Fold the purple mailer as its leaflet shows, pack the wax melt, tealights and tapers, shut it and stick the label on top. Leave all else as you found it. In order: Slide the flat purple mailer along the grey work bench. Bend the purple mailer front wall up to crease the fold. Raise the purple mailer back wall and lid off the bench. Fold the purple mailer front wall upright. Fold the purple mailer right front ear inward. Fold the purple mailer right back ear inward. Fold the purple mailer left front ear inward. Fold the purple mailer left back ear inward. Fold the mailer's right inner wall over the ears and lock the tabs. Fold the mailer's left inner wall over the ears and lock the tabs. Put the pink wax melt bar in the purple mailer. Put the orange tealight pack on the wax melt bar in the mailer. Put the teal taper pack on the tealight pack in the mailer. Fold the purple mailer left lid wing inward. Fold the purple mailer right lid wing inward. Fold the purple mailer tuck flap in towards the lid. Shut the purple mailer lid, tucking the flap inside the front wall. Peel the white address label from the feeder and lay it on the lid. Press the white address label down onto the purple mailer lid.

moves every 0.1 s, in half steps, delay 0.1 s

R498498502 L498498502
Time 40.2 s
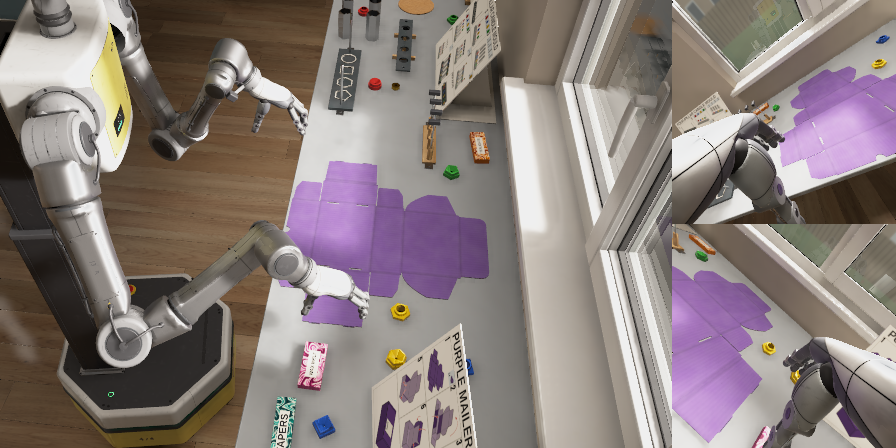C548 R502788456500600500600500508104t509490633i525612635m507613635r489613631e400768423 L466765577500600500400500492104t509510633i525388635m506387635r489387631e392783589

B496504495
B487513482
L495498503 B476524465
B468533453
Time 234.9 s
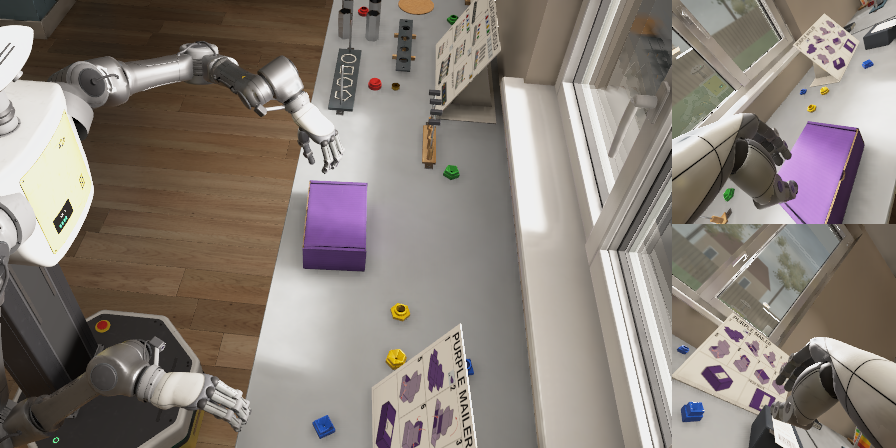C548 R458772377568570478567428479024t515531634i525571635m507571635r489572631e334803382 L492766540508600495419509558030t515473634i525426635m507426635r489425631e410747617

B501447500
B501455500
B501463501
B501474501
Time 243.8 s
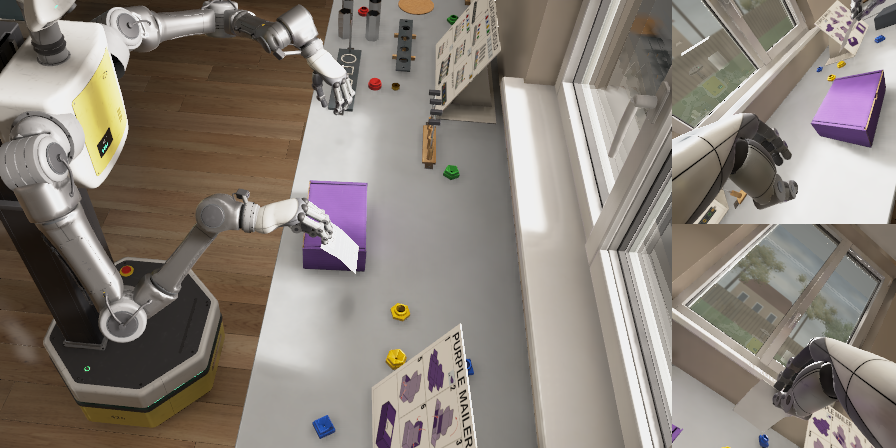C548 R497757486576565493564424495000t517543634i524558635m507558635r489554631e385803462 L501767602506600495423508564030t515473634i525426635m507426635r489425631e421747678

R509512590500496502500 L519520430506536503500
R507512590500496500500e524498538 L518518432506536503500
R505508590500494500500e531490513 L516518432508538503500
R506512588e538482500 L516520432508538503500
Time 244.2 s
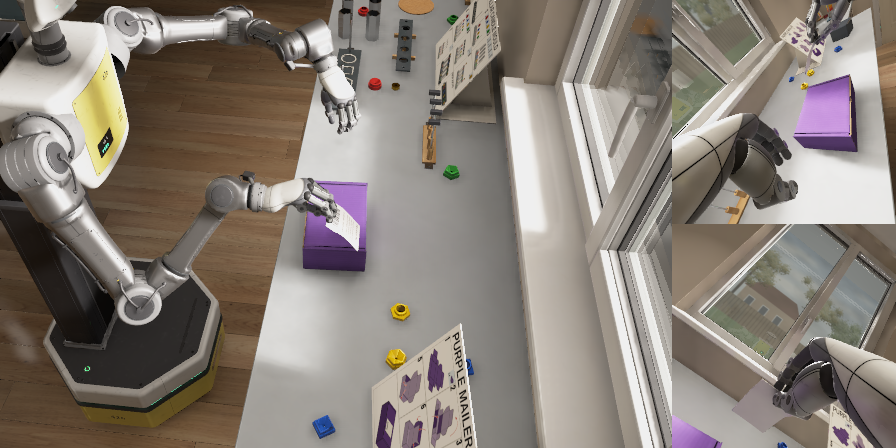C548 R500760505576565495565424496000t517543634i524558635m507558635r489554631e390803471 L505772588502600500443502582030t515473634i525426635m507426635r489425631e433747667

R510514585502496502500e544478500 L518518432506536503500
R514516585e547476506 L518518432506536503500
R516516581e549474503 L518518432506538503500
R509510551e534480499 L518518432506538503500
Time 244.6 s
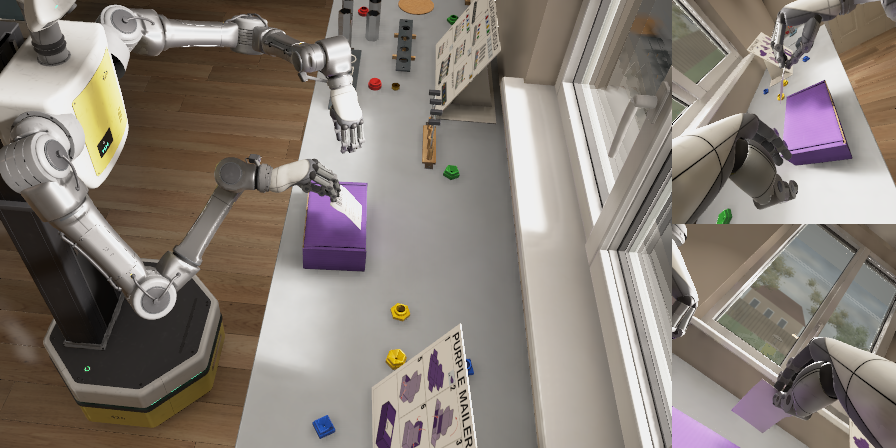C548 R502763521575566497566425497000t517543634i524558635m507558635r489554631e397800472 L509776576500600504464496593030t515473634i525426635m507426635r489425631e441746657

L514518436506534503500
L506510459504520502500
L500500484
hold
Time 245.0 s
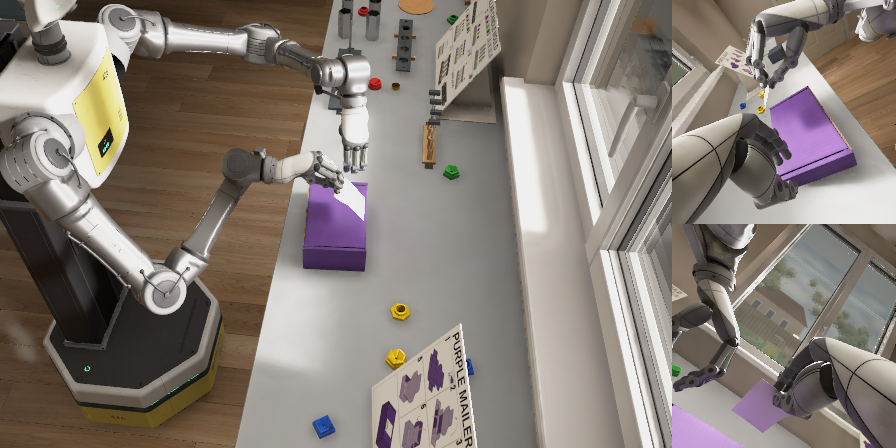C548 R503764527575566497566425497000t517543634i524558635m507558635r489554631e401797472 L512780564498600509486491599030t515473634i525426635m507426635r489425631e449744643

hold
L498498500500500500500
hold
L498498498
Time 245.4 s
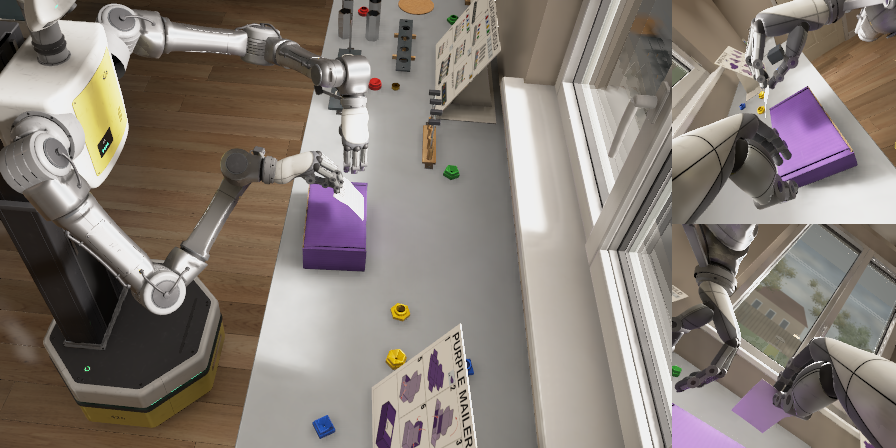C548 R503764527575566497566425497000t517543634i524558635m507558635r489554631e401797472 L512780564499600509486491599030t515473634i525426635m507426635r489425631e449744643

R500500498
hold
R498498498
hold
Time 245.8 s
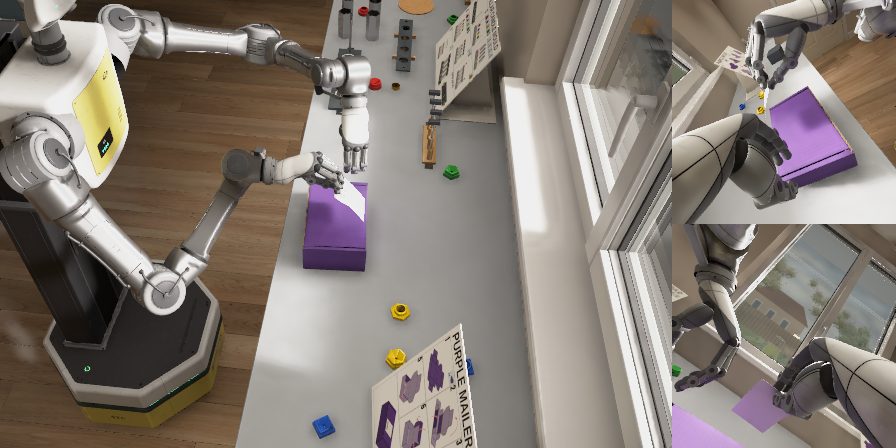C548 R503764527575566497566425497000t517543634i524558635m507558635r489554631e401797472 L512780564499600509486491599030t515473634i525426635m507426635r489425631e449744643

hold
R496528498
R494554499500500504500
R488556499t500501500
R484540500500500504500 L497500492
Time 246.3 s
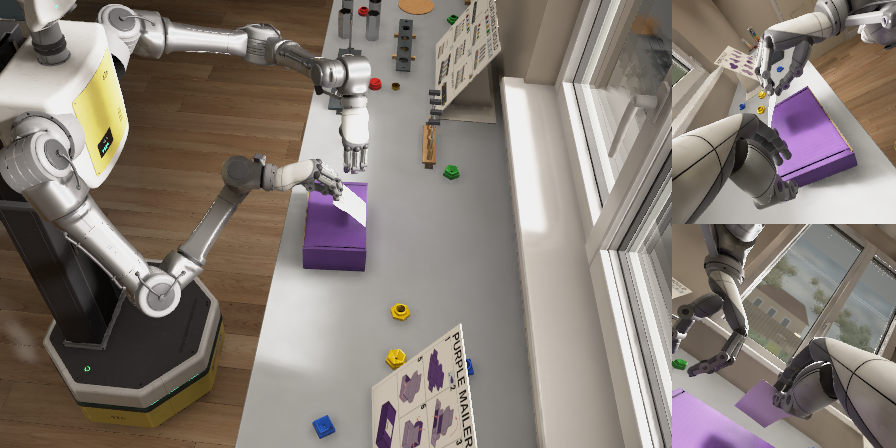C548 R503771527574567497567426497000t517543634i524558635m507558635r489554631e398799472 L512780564499600509486491599030t515473634i525426635m507426635r489425631e449744643

R480534500498500504500e481510492 L498506460
R478532500499500506500i500499500m500499500e483508492 L497514424
R476534498501500508500e480508496 L497520402
R476534498501500510500e480510498 L494522398
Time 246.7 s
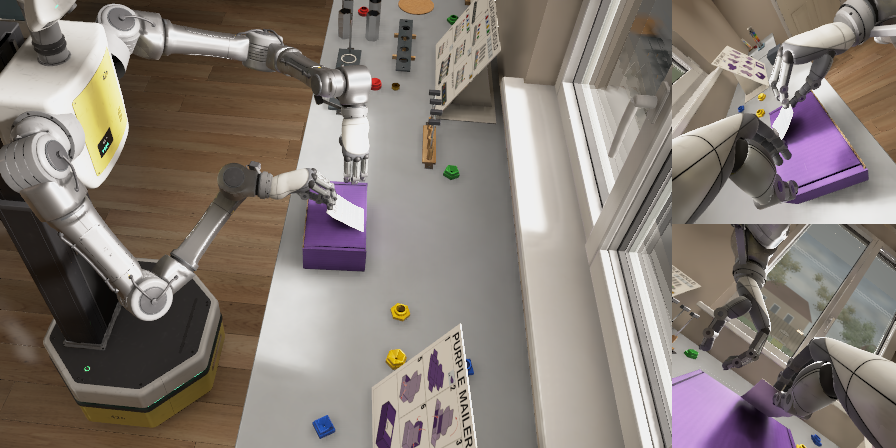C548 R498780527571570497570429497000t517543634i524558635m507558636r489554631e392802471 L512783551498600509486491599030t515473634i525426635m507426635r489425631e452746633

R476532500501500512500 L491528402
R476530500501500514500t500502500i500499500 L488534415
R480524500501500514500 L491532447
R484520502499500512500 L494528480
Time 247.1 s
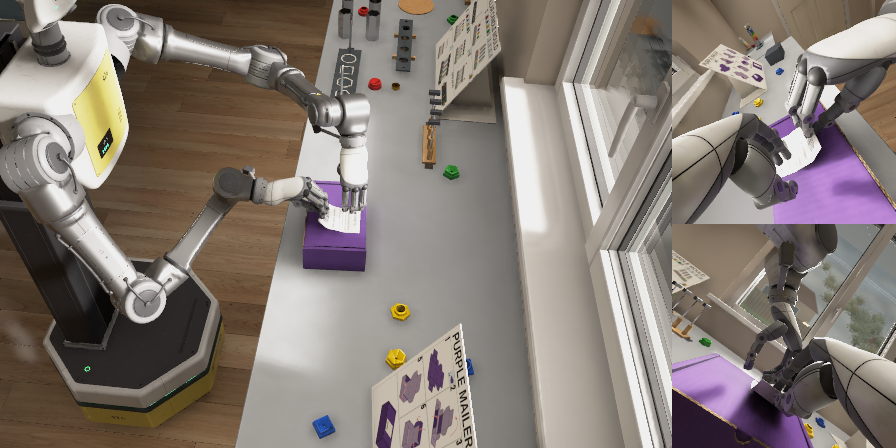C548 R493787527565576498576435497000t517543634i524558635m507558636r489554631e388804471 L511789534498600509486491599030t515473634i525426635m507426635r489425631e454749620

R490512503499500508500t500502499i500498499m500498499 L496522498
R494502503 L496516502
Rt500501500i500499500m500499500
Rt500501500i500501500m500501500
